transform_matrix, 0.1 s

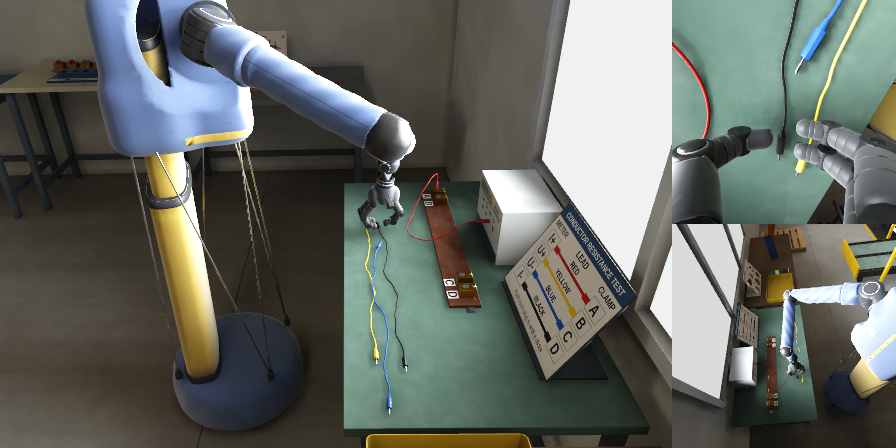R 578 -168 27, -5 15 -99, -100 4 6, 25, tips 0 -24 158, 15 23 160, -15 24 160. Base. Camera 100 -1806 1066, 16 84 -52, 98 -21 -3
matrix: -0.051 -0.997 -0.055 0.578 -0.988 0.042 0.145 -0.168 -0.143 0.062 -0.988 0.027; gripper: 0.025; thumb: 0.000 -0.024 0.158; index: 0.015 0.023 0.160; middle: -0.015 0.024 0.160
base: 0.000 0.000 0.000

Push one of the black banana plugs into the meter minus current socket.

matrix: -0.059 -0.997 -0.054 0.580 -0.989 0.051 0.138 -0.165 -0.135 0.062 -0.989 0.022; thumb: 0.000 -0.024 0.159
